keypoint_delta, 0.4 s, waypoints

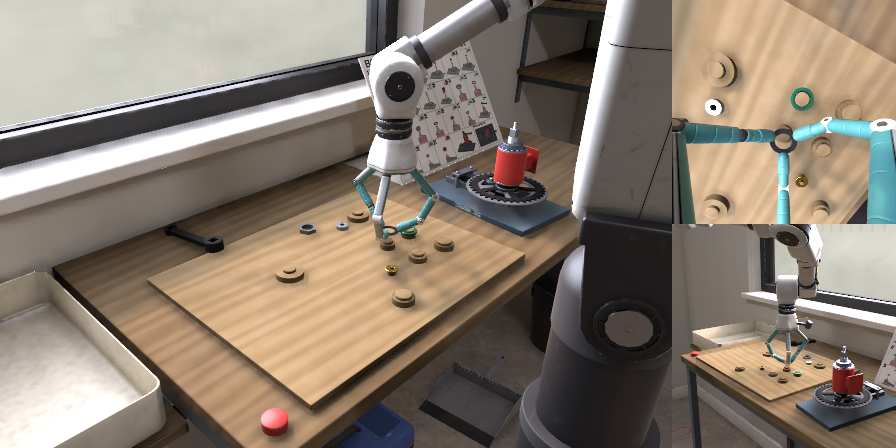R 95 511 915, 0 100 0, 65 0 -76, 27, tips 0 -19 166, 18 10 167, -18 10 167. Base. Camera 532, 0 46 89, 100 0 0

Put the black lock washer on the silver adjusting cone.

R580376581509500489490500512t500501500i496498498m504498498 B500500500
